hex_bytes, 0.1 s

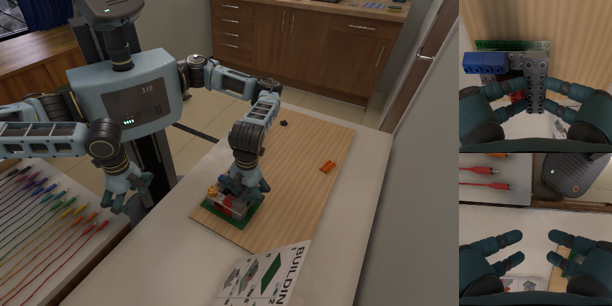R -270 564 404, 0 100 0, 46 0 89, 32, tips 19 -24 109, 19 24 109, -19 24 109, -19 -24 109. L 35 600 447, 0 100 0, 83 0 -56, 20, tips 19 18 108, 19 -18 109, -19 -18 109, -19 18 108. Base. Camera 1451, -1 69 72, 100 2 0

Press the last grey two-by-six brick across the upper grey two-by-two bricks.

800800800800800800B5D8008008008008008008008008008008008008007FF81E800800800F4A800800800800800800800800800800800800800800800
